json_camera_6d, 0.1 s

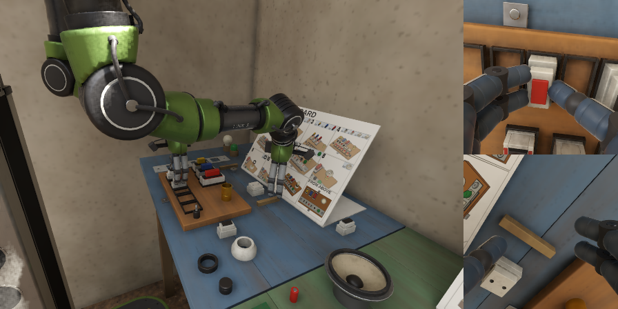R 133 93 692, -3 93 36, -33 33 -88, 57, tips 0 -38 145, 12 36 147, -12 36 147. L -171 75 765, -3 96 29, -45 -27 85, 13, tips 0 14 143, 12 -15 146, -12 -15 146. Base. Camera 1226, 3 -93 -36
{"right": {"position": [0.133, 0.093, 0.692], "rotation": [0.943, 0.148, -0.299, -0.332, 0.329, -0.884], "gripper": 0.057, "thumb": [0.000, -0.038, 0.145], "index": [0.012, 0.036, 0.147], "middle": [-0.012, 0.036, 0.147]}, "left": {"position": [-0.171, 0.075, 0.765], "rotation": [-0.892, 0.110, -0.438, -0.451, -0.271, 0.850], "gripper": 0.013, "thumb": [0.000, 0.014, 0.143], "index": [0.012, -0.015, 0.146], "middle": [-0.012, -0.015, 0.146]}, "base": [0.000, 0.000, 0.000]}

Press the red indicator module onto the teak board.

{"right": {"position": [0.134, 0.093, 0.692], "rotation": [0.943, 0.148, -0.299, -0.332, 0.328, -0.884], "gripper": 0.057, "thumb": [0.000, -0.037, 0.145], "index": [0.012, 0.036, 0.146], "middle": [-0.012, 0.036, 0.147]}, "left": {"position": [-0.171, 0.076, 0.765], "rotation": [-0.892, 0.109, -0.438, -0.451, -0.271, 0.850], "gripper": 0.013, "thumb": [0.000, 0.016, 0.143], "index": [0.012, -0.017, 0.146], "middle": [-0.012, -0.017, 0.146]}, "base": [0.000, 0.000, 0.000]}
